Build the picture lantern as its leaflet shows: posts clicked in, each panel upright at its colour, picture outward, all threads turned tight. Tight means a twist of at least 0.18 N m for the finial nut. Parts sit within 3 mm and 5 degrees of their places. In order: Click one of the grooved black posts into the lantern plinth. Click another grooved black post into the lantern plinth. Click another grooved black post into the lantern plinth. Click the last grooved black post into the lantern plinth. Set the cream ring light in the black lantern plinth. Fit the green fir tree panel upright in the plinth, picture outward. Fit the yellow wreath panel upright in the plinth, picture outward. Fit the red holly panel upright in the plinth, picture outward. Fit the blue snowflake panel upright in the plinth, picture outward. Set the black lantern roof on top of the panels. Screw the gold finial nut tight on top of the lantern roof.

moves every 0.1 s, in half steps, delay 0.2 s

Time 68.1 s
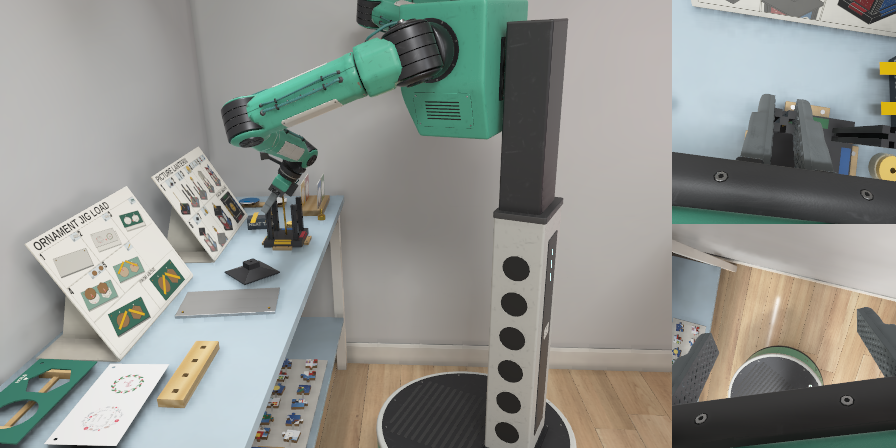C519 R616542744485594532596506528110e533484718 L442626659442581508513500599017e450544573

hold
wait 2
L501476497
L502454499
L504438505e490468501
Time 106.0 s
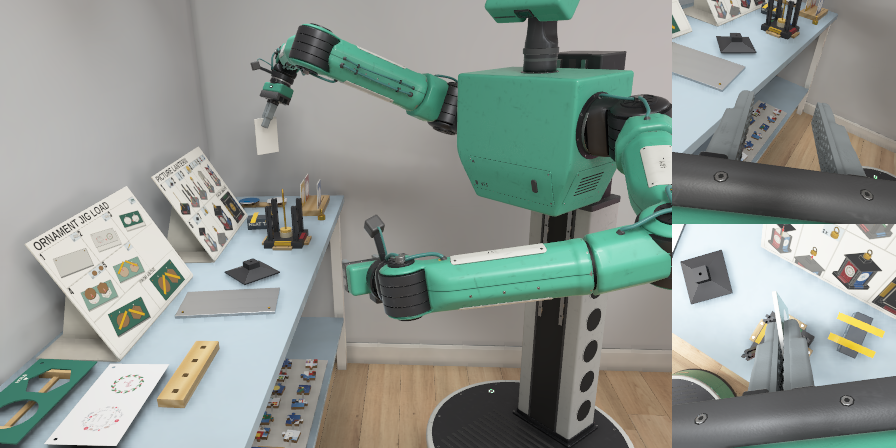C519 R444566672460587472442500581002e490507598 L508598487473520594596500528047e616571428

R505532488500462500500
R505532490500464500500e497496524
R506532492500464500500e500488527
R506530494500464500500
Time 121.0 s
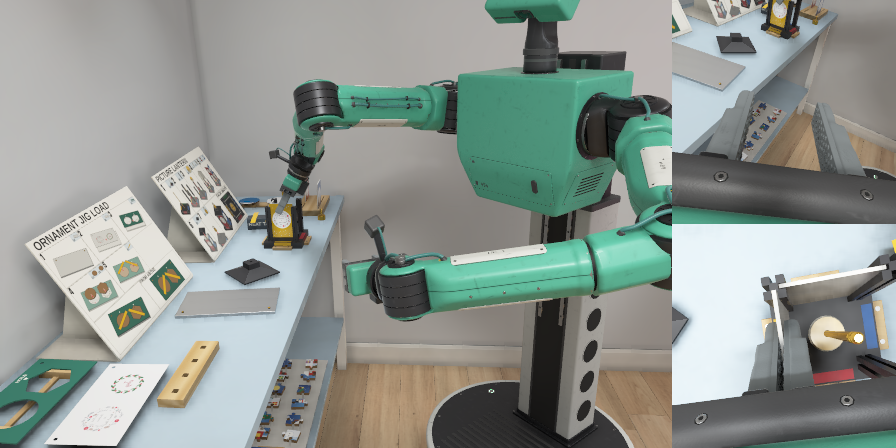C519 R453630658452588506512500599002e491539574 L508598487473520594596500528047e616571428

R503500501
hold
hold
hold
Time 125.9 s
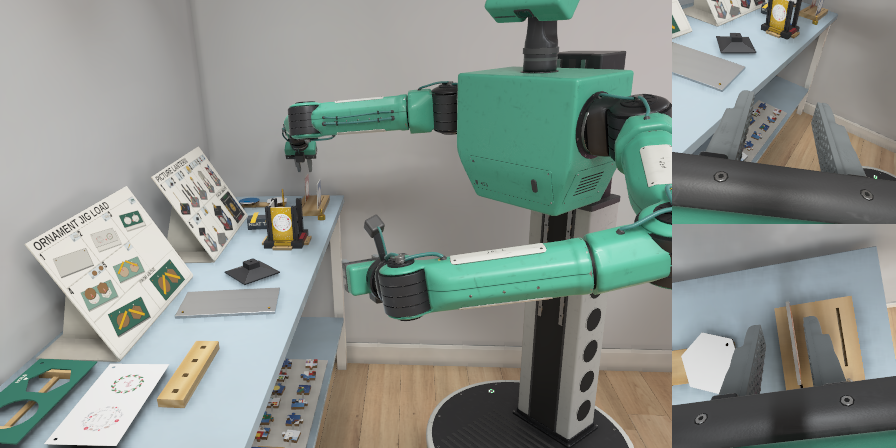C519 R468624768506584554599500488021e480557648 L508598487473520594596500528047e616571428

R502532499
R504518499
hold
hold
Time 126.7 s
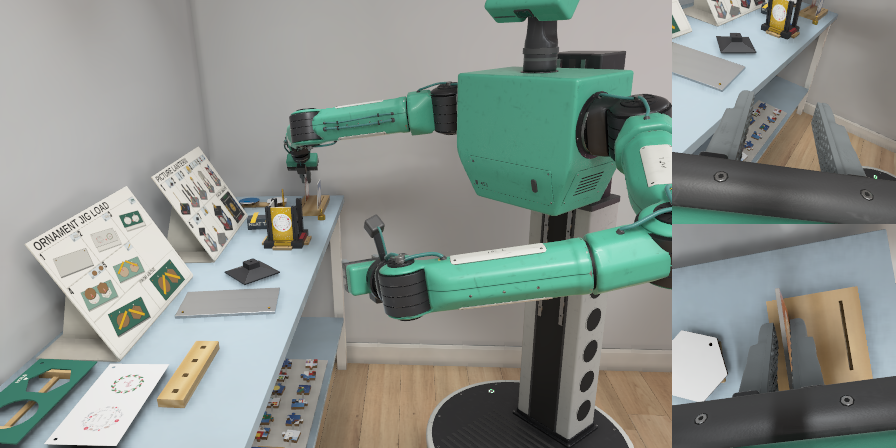C519 R468634767506584554599500488003e480562649 L508598487473520594596500528047e616571428

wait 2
R504474501
R504448499
R502426485
R501414470
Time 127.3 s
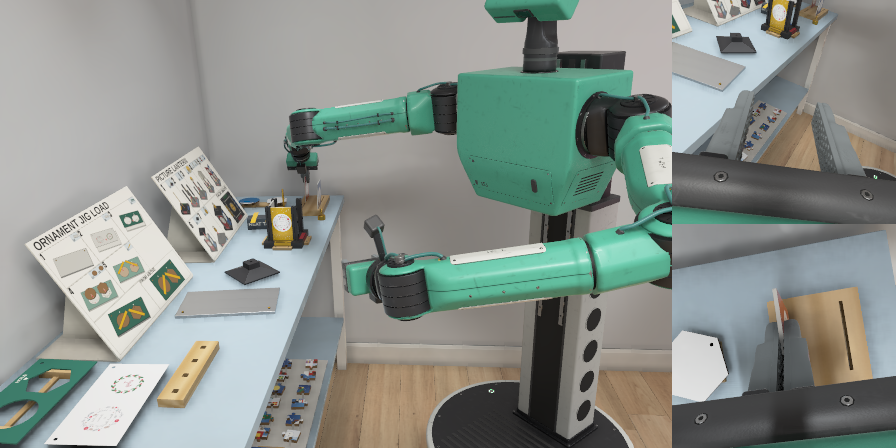C519 R468632768506584555599500488002e480561649 L508598487473520594596500528047e616571428

R502414451
R501420437
R500428425
R502434418
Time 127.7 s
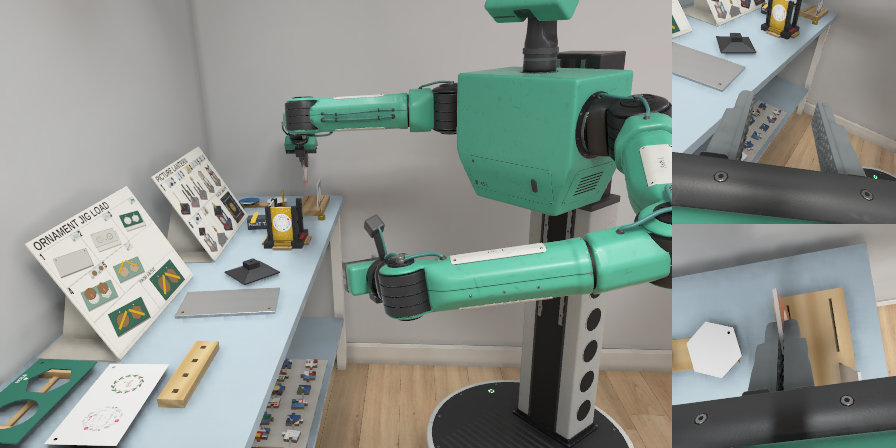C519 R468615761506584554599500489002e478551641 L508598487473520594596500528047e616571428

R501438416
R501442416
R500446412
R501450410
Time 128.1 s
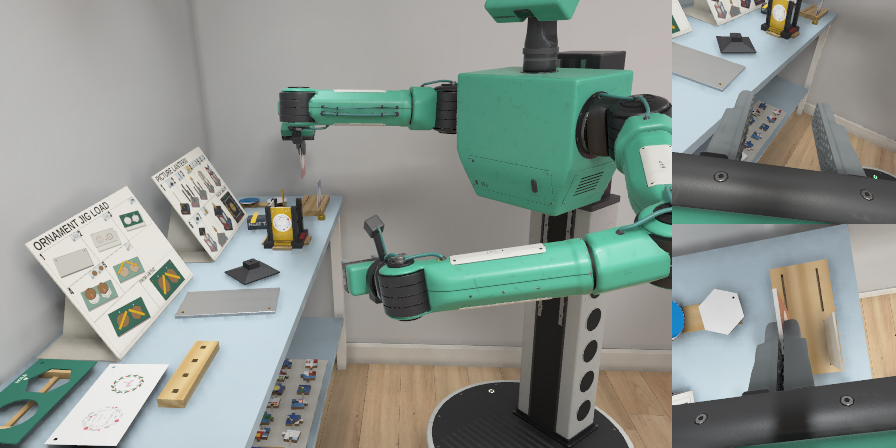C519 R468600744506584555599500489002e477543622 L508598487473520594596500528047e615571428

R500454406500502500500
R500460406
R499464404
R501470401
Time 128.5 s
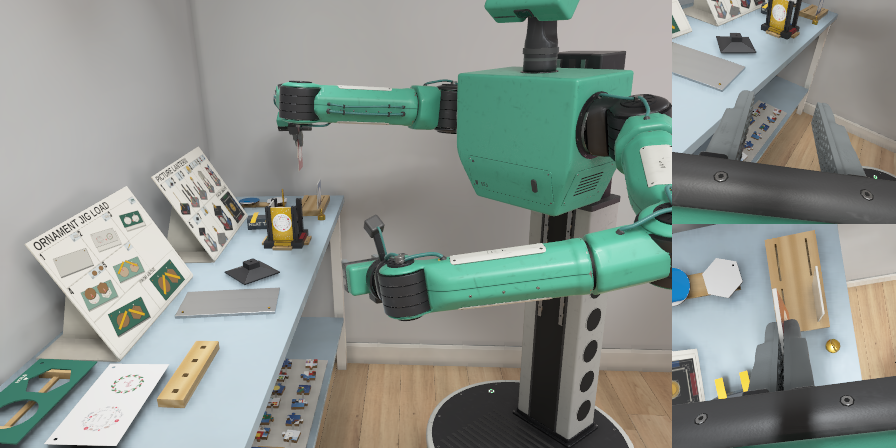C519 R467589724506584555599501488002e480538602 L508598487473520594596500528047e615571428

R500478399
R502488397
R502498397
R502508399
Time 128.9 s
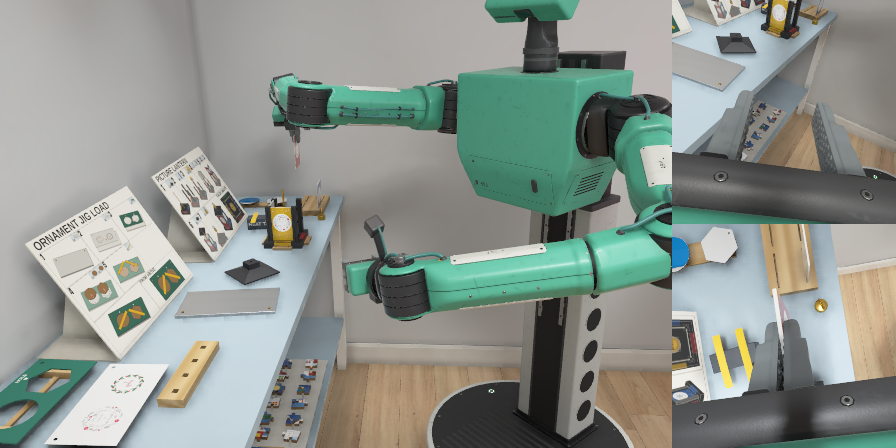C519 R466582702506583555599501488002e487537582 L508598487473520594596500528047e616571428

R503522401
R501534410
R503548434e541532450
R502558460
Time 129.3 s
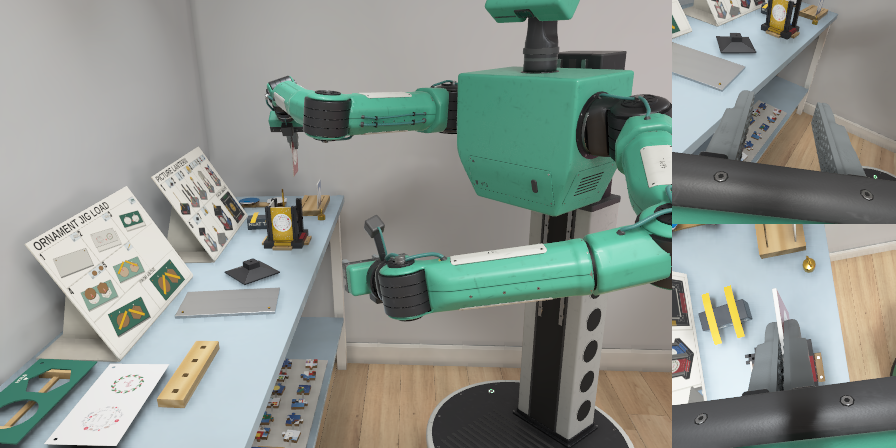C519 R466585677506583555599500488002e500544560 L508598487473520594596500528047e616571428

R500554481
R501546496
R501534502
R501518502
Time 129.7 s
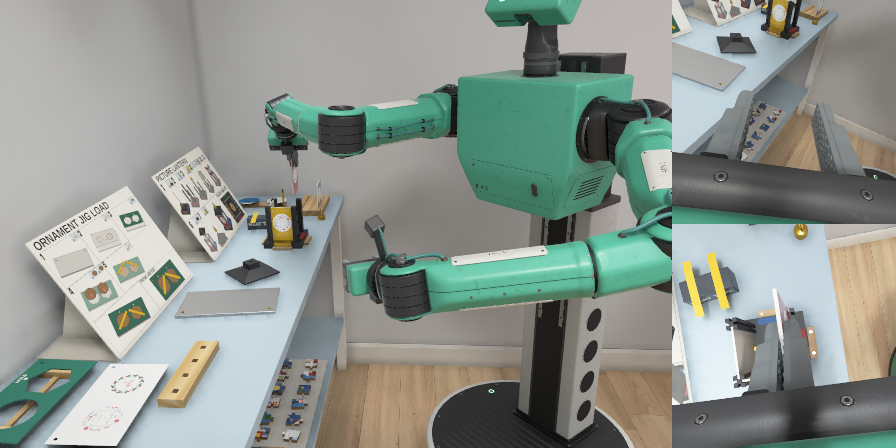C519 R467595669507583555599500488002e504549555 L508598487473520594596500528047e616572428

R503506501
hold
hold
hold
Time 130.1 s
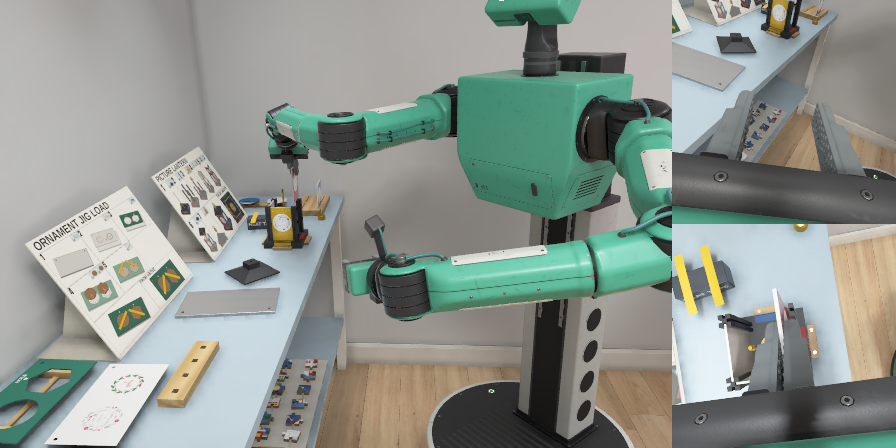C519 R466601669507583555599500488002e504552555 L508598487473520594596500528047e616572428

hold
hold
R501500504
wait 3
R501504502
R499506503499500498500
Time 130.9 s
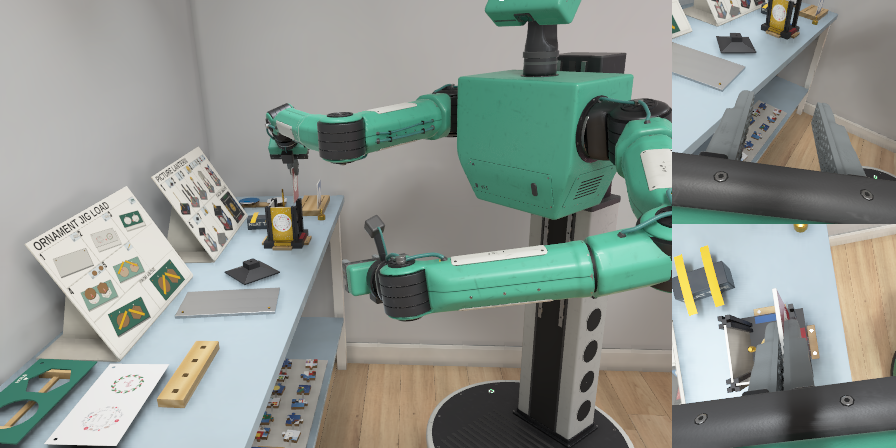C519 R466601669507583555599500488002e504552556 L508598487473520594596500528047e616572428

R501506502
R501506502
R503508501
R503510501
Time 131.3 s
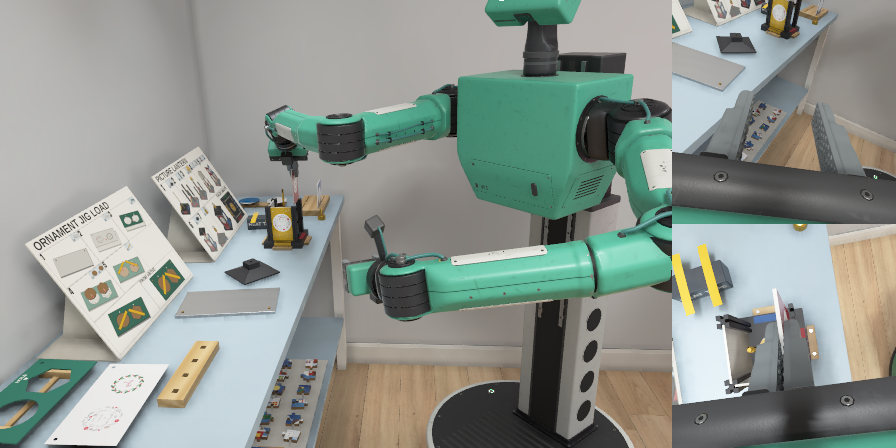C519 R466603669508583555599499488002e503553556 L508598487473520594596500528047e616572428

R501510502
R501506502
hold
hold
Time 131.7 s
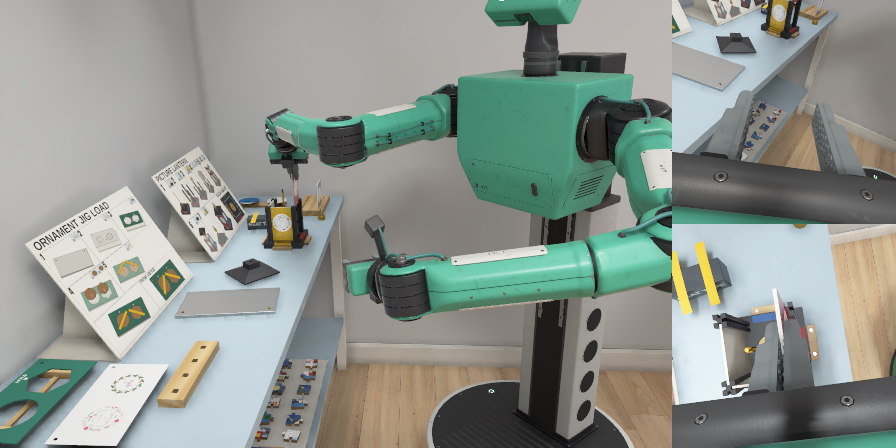C519 R466605669508583555599499488002e503554556 L508598487473520594596500528047e616572428

hold
R503520501
R503542501
R501556502
R500564500
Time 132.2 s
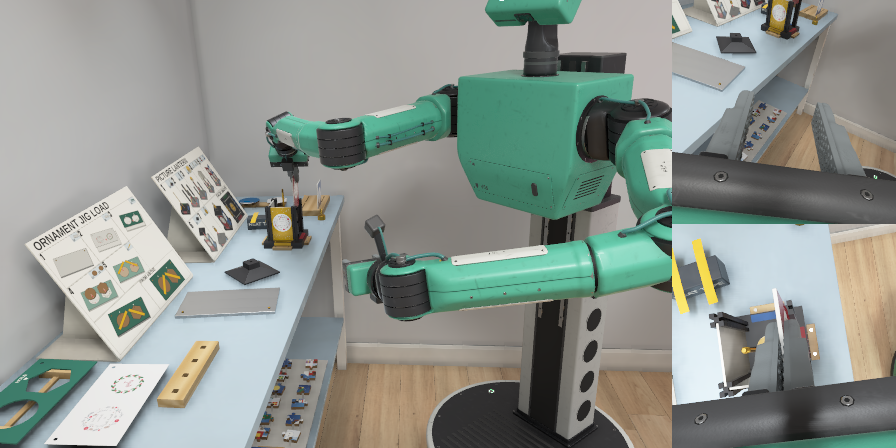C519 R466609669507583555599499488002e503557556 L509598487473520594596500528047e616572428

R503566501
R503560501
R503550501
R502540499
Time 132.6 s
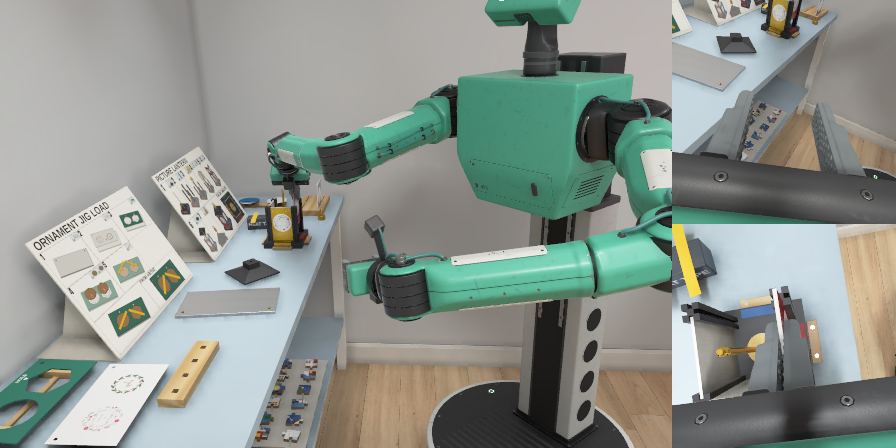C519 R466622669508583555599499488002e504564557 L508598487473520594596500528047e616572428

R502526499
R503516501500500500516
hold
hold
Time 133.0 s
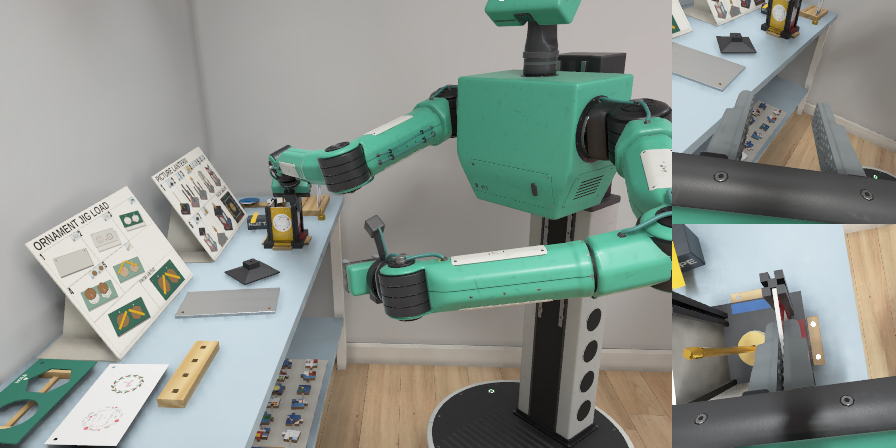C519 R467630669508583555599499488002e504570557 L508598487473520594596500528047e616572428

R501500502
hold
hold
R503476501e499482496
R503452501
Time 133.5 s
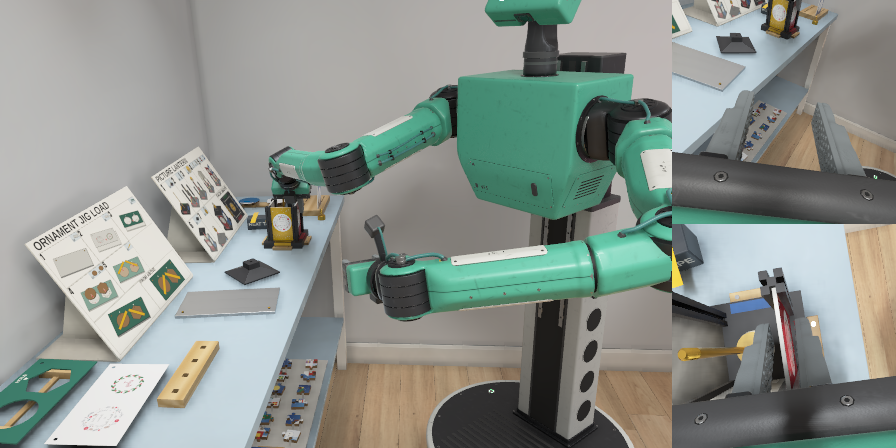C519 R467631669508583555599499488018e504570557 L508598487473520594596500528047e616572428

R503444503
R507446508
R517442526
R529436546500500500505
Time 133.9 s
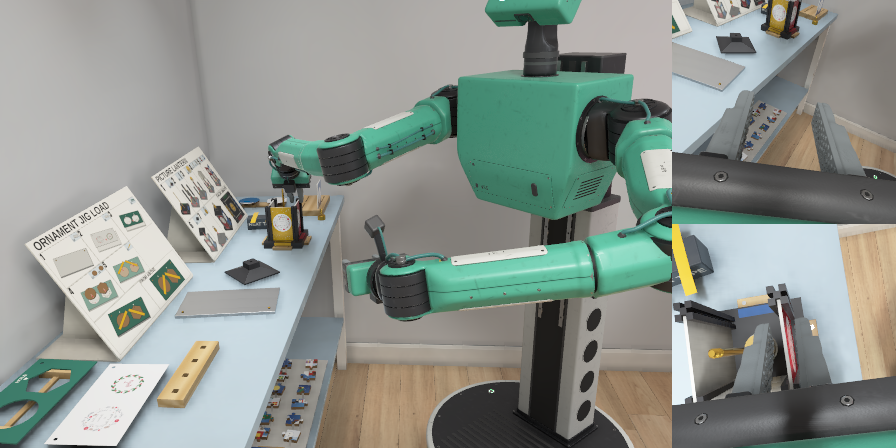C519 R467621669507583555599499488018e504565557 L508598487473520594596500528047e616572428

R535438565
R535444579500500500505
R530454591
R526462597500500500505
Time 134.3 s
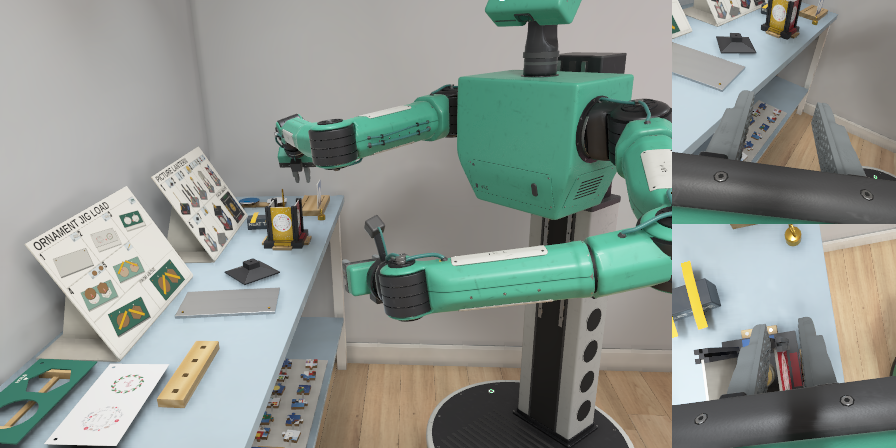C519 R473608680507584554599499488028e499557561 L509598487473520594596500528047e616572428

R521472600e452474582
R515480602501500502505e456476587
R511488603
R510494606
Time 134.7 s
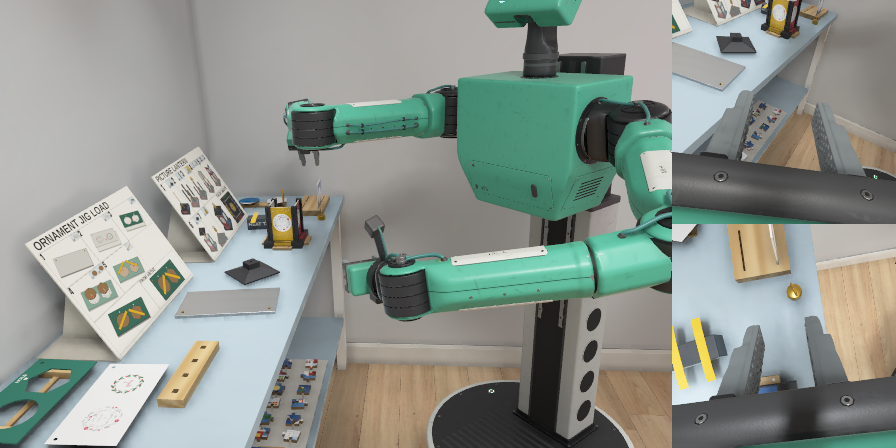C519 R478601702507584554599499488038e488549578 L508598487473520594596500528047e616572428

R509504604
R507512603
R505526597
R506540588500500500503
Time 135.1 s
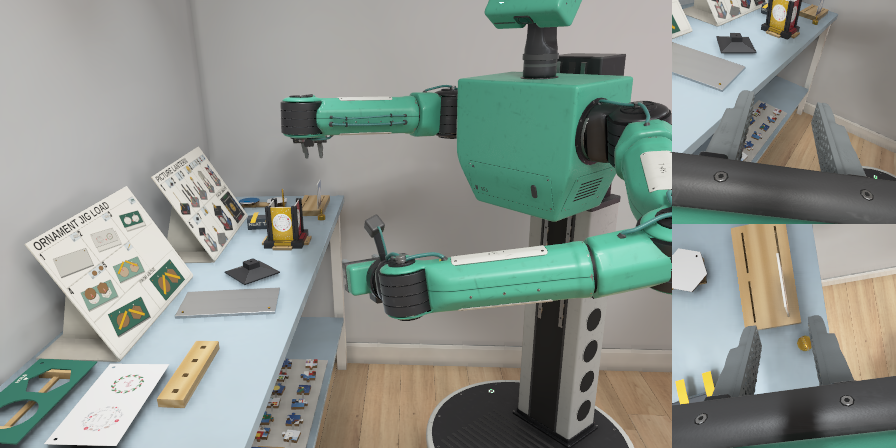C519 R479601725507584554599500488038e480547600 L508598487473520594596500528047e616572428

R506554565
R505562544
R504556520503498501500
R503544503
